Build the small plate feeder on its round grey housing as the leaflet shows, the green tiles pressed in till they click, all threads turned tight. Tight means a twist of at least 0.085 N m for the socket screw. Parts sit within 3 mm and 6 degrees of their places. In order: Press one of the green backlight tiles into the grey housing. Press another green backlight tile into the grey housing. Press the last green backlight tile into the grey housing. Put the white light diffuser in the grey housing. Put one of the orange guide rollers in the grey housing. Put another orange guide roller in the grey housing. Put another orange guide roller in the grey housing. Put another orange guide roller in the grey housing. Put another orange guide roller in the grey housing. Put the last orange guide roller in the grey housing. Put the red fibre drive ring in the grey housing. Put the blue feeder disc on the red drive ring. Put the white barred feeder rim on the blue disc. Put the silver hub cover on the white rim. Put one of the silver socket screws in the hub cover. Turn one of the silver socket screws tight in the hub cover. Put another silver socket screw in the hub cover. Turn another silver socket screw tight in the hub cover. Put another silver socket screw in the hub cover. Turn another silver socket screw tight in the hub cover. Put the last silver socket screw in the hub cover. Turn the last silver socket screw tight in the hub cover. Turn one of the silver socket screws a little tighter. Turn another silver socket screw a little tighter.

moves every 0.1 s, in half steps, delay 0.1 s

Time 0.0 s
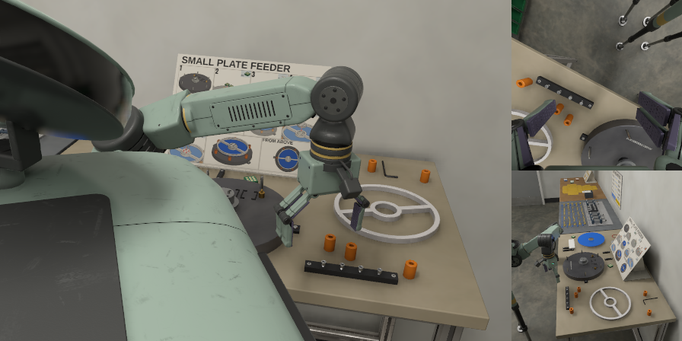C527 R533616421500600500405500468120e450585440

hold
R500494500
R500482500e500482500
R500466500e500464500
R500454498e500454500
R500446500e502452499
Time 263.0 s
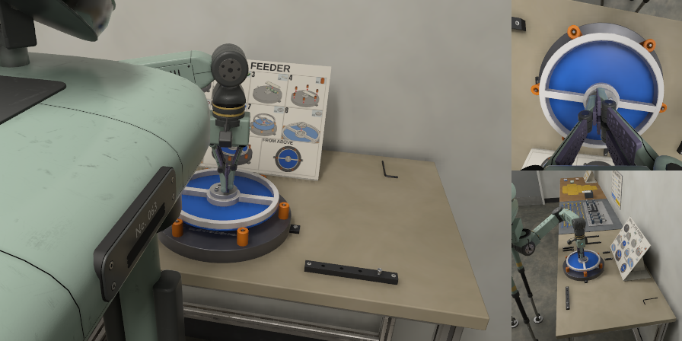C527 R491622474500600500400500491000e404578457

R500500502500380500500e497470485
R500498500500382500500e498484491
R500500500500382498500e500504502
R500502500500382500500e498502501
R500502500500382500500e500498500
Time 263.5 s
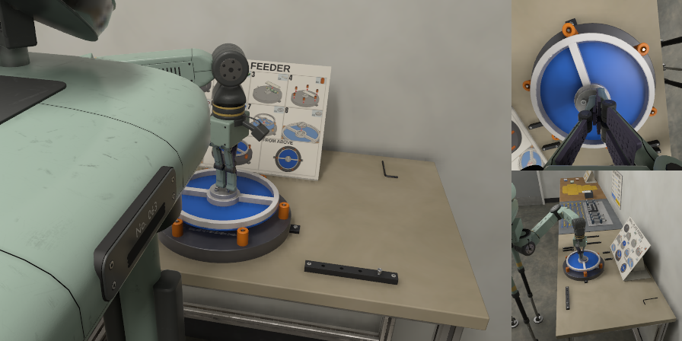C527 R491622475500600500465500406000e403573455

R500500500500382500500e500500500
R500500500500380500500e500498498
R500500500500380500500e500504502
R500500500500380500500e500504502
R500500500500380500500e500498498
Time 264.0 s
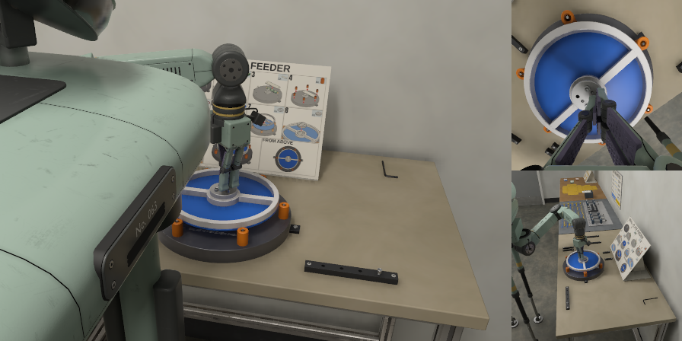C527 R491622475500600500569500427000e403573455

R500500500500380500500e501504502
R500500500500380500500e500500500
R500500500500380500500e500496498
R500500500500382500500e502496499
R500500500500384500500e501506504
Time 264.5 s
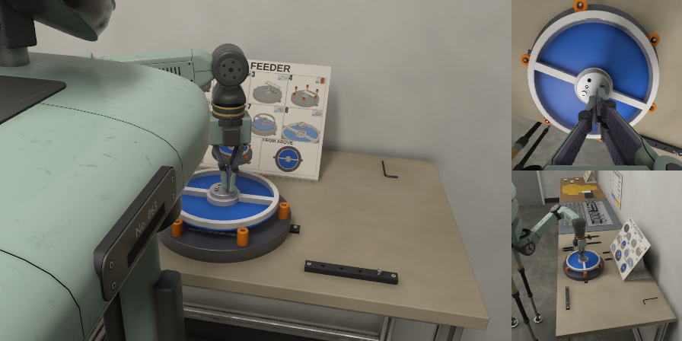C527 R491622475500600500595500530000e403573455

R500502500500380500500e500496498
R500502500500382500500e499494496
R500500500500390500500e500486492
R500498500500430500500
R500498500500474500500
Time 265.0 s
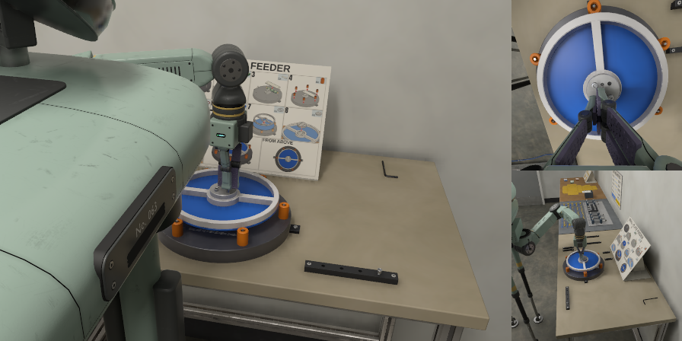C527 R491622475500600500521500598000e403571454

R500500500
hold
R500502500
R500510500
R500518500500508500500
R500514500500548500500
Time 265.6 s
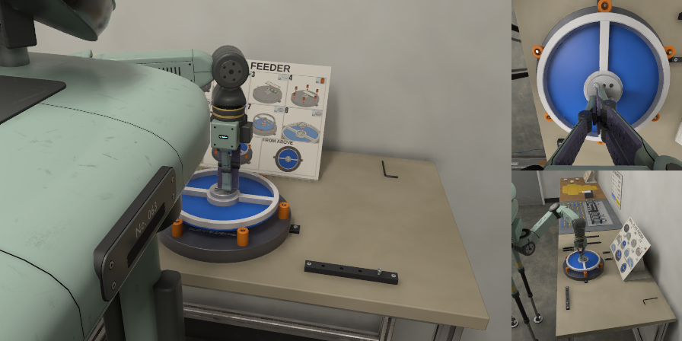C527 R491623475500600500519500598000e403571453

R500512500500594502500e500548525
R500512500500616502500e505560530
R500512500498618500500
R500512500498620500500e501530513
R500512500500618502500e501516506
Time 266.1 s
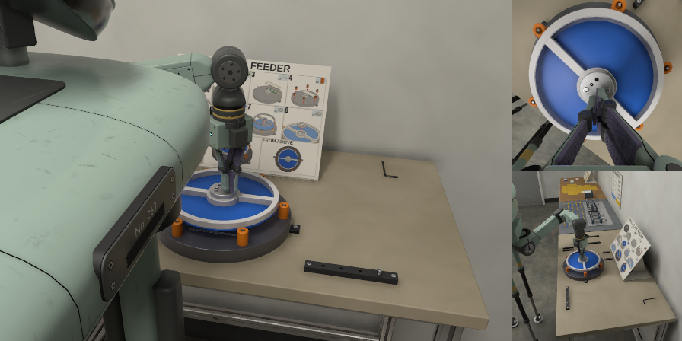C527 R491623475500600500587500549000e404580458

R498512500500620500500e501508502
R498512500500620500500e498510501
R498512500500618500500e497498497
R498512500500618502500e500508502
R498512500500620502500e500506502
